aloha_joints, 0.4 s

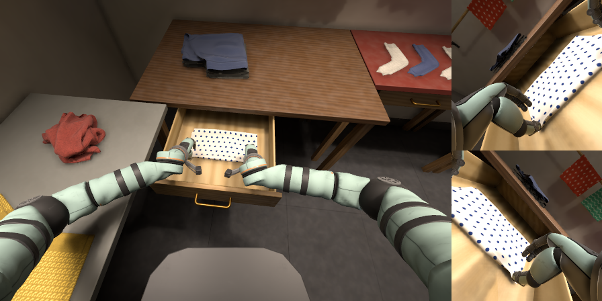R joints 49 31 -73 93 22 -88 119, 513 -86 687, 21 -3 -98, 97 -12 21, 31, tips 12 18 105, 18 61 105, 3 61 105. L joints 40 37 -58 93 15 -62 87, 539 132 687, 21 -2 -98, -97 12 -21, 30, tips 12 -18 105, 18 -61 106, 3 -61 105. Torso joints 212. Base. Head 0 49. Camera 154 0 1319, 53 0 -85, 0 -100 0
[0.696, 0.653, -1.019, 1.616, 0.269, -1.074, 1.512, 0.37, 0.012, -0.018, 0.105, 0.018, -0.061, 0.106, 0.003, -0.061, 0.105, 0.854, 0.539, -1.270, 1.623, 0.378, -1.534, 2.081, 0.38, 0.012, 0.018, 0.105, 0.018, 0.061, 0.105, 0.003, 0.061, 0.105, 0.212, 0.000, 0.000, 0.000, -0.001, 0.848]

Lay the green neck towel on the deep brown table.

[0.718, 0.699, -0.968, 1.731, 0.374, -1.169, 1.489, 0.47, 0.013, -0.015, 0.105, 0.018, -0.064, 0.106, 0.003, -0.064, 0.105, 0.868, 0.577, -1.196, 1.742, 0.465, -1.642, 2.047, 0.47, 0.012, 0.014, 0.105, 0.018, 0.064, 0.105, 0.003, 0.064, 0.105, 0.212, 0.000, 0.000, 0.000, -0.001, 0.847]
